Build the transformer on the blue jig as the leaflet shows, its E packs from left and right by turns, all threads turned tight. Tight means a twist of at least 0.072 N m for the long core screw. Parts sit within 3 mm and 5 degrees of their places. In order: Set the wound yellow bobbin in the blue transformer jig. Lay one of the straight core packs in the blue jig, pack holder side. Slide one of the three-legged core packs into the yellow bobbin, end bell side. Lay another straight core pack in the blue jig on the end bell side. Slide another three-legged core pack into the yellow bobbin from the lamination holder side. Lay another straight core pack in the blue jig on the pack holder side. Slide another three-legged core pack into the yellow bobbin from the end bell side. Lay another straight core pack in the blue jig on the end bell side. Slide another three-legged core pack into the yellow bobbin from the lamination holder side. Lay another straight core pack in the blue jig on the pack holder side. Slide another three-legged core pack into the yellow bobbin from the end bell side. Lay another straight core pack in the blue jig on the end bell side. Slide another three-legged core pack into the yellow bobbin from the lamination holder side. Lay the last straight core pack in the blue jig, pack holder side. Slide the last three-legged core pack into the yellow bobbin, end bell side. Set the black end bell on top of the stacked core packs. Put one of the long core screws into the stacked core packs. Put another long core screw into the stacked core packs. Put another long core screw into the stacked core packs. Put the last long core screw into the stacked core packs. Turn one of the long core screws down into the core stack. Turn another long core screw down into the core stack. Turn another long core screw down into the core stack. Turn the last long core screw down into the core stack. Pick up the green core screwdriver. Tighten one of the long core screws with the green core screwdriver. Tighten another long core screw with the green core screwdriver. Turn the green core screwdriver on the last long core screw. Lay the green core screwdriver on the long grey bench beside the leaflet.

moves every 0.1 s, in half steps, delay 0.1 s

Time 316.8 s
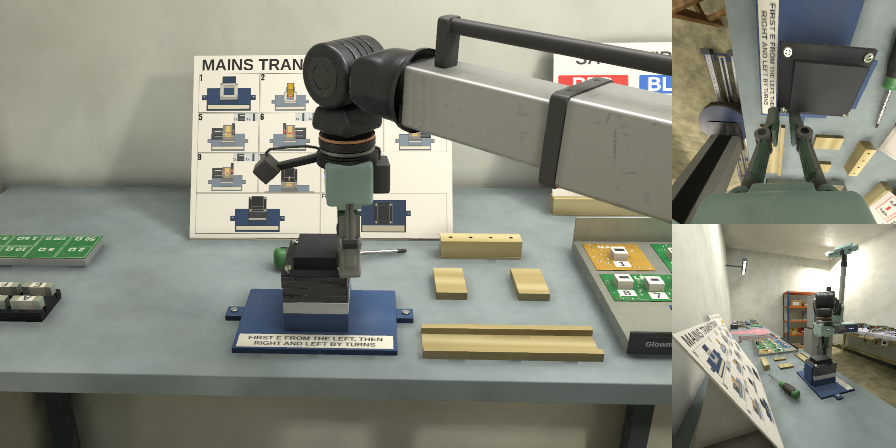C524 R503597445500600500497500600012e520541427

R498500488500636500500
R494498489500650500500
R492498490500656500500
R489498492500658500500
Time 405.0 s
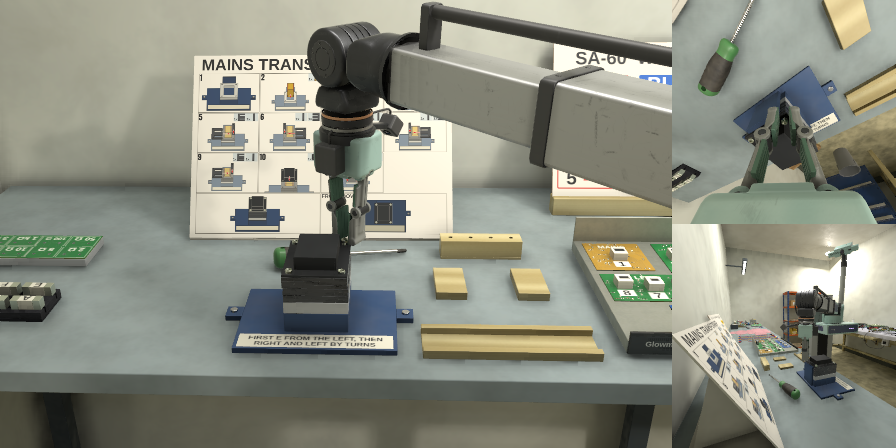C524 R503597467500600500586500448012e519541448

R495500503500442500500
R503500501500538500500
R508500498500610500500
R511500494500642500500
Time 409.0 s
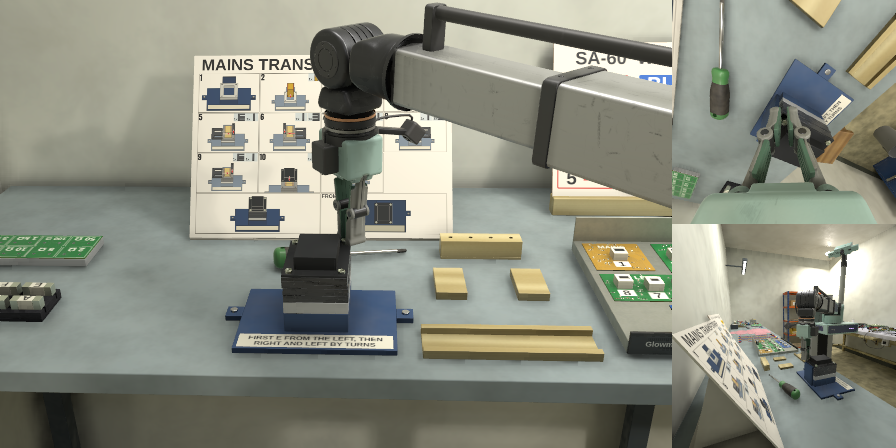C524 R504597466500600500530500405007e520541446

R500500491500608500500
hold
hold
hold
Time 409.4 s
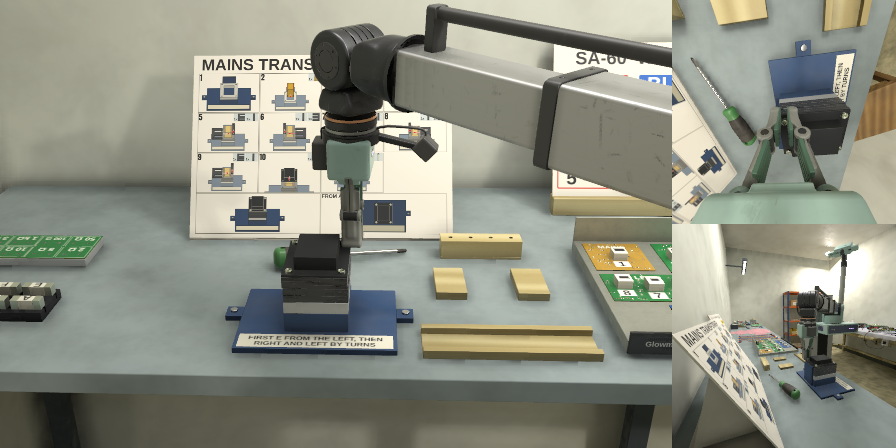C524 R504597465500600500485500401007e520541445

hold
hold
R498500505500450500510
R499500510500402500505
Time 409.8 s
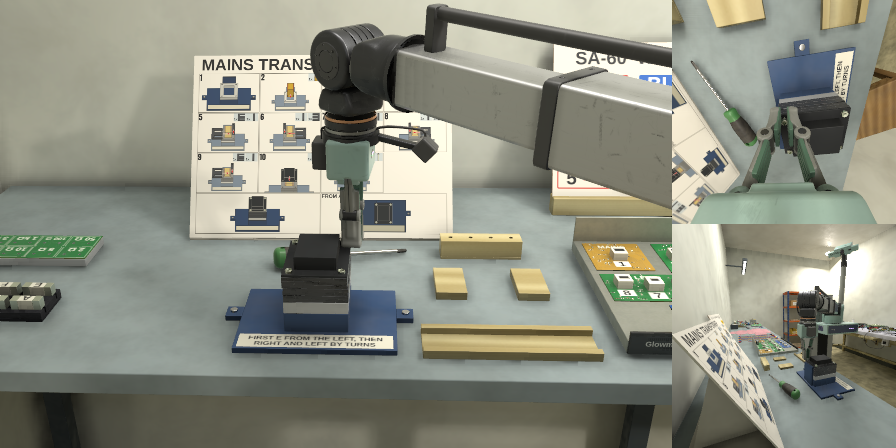C524 R504597465500600500484500401007e520541445

R495500512498362501500
R493500513498348501500
R492500511500344500500
R491500509500344500500
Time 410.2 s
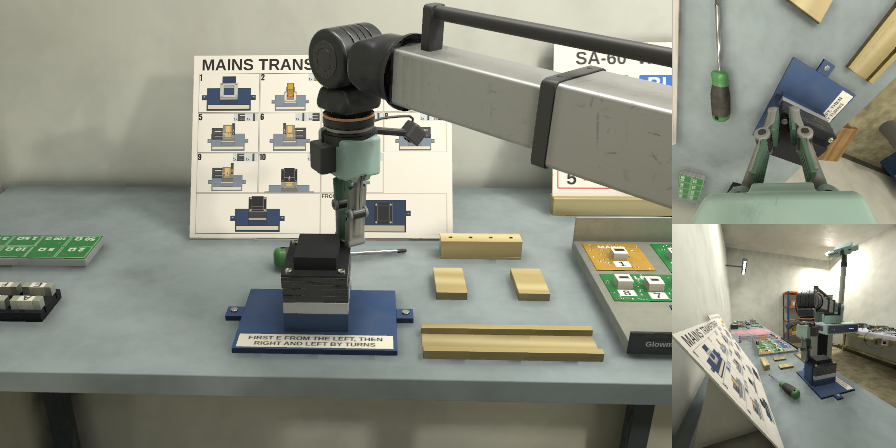C524 R503597467500600500564500423012e520541448

R489500506500342500500
R489500506500358500487
R496500502500442500500
R503500501500538500500
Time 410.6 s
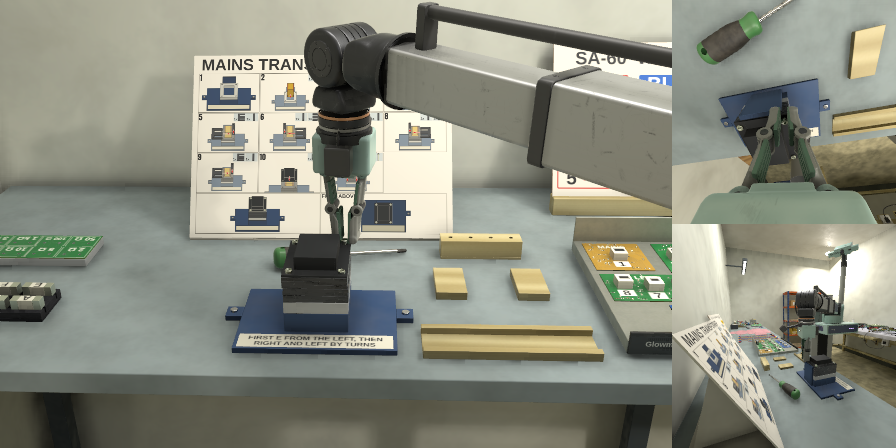C524 R502597467500600500599500485008e518541448

R508500498500610500500
R511500494500642500500
R510500492500654500500
R509500491500656500500
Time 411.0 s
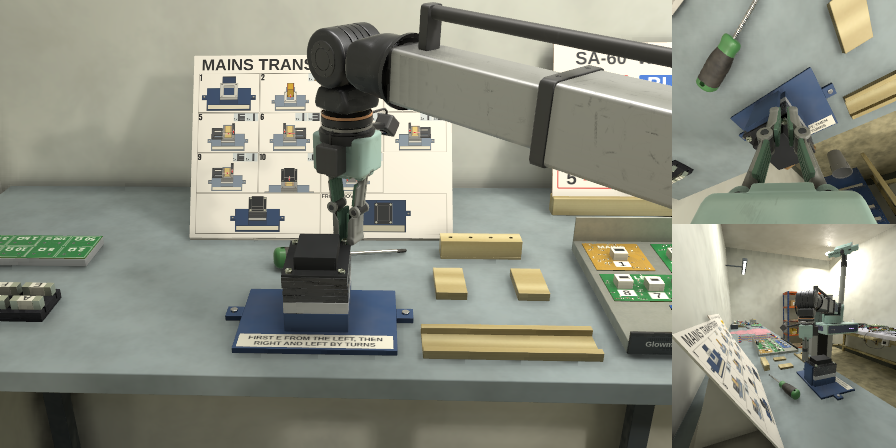C524 R503597467500600500576500435007e519541448

R505500488500658500500
R503500489500640500510
R500500496500558500504
R499500503500462500500
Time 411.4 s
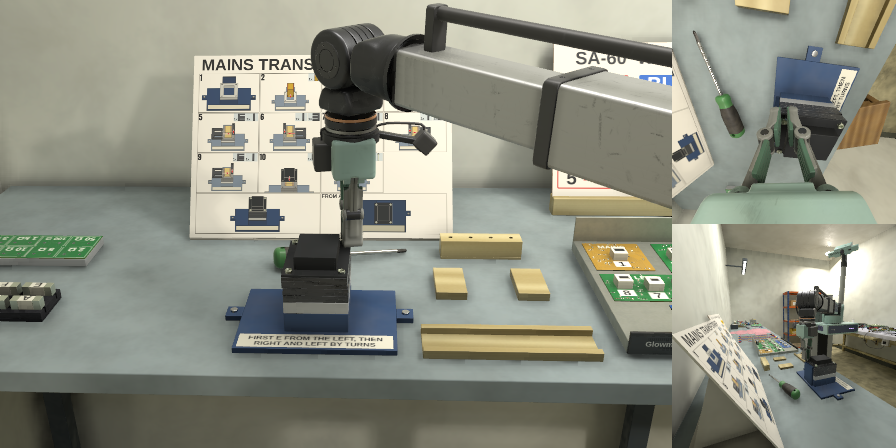C524 R504597465500600500501500400008e520541446

R499500510500390500500
R495500512500358500500
R492500511500348500500
R491500509500344500500
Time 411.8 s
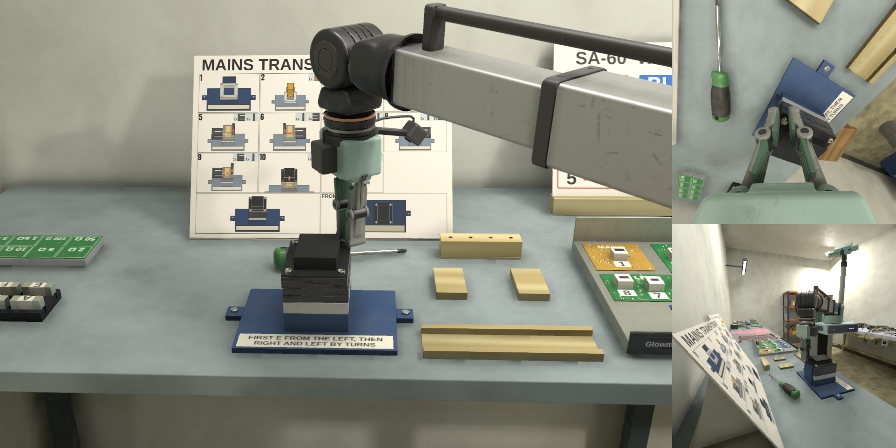C524 R504597466500600500555500417012e520541447

R489500506500342500500
R489500504500358500488
R496500500500442500500
R504500500500538500500
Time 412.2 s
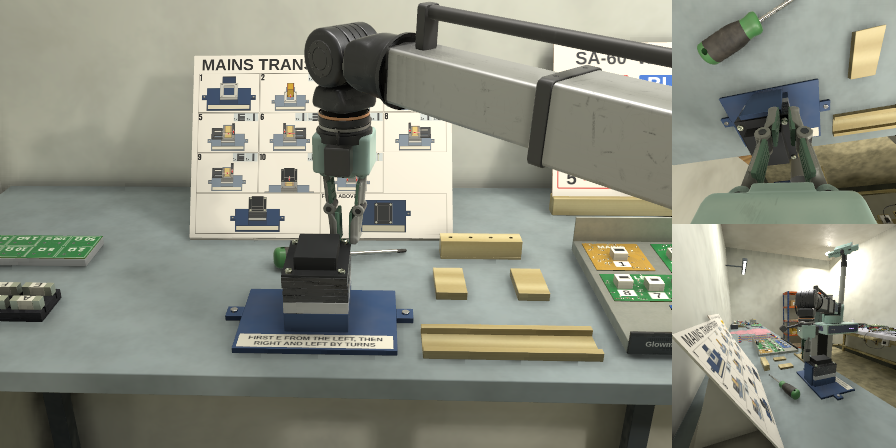C524 R502597467500600500599500485010e518541448

R508500498500610500500
R511500494500642500500
R510500492500654500500
R508500489500656500500
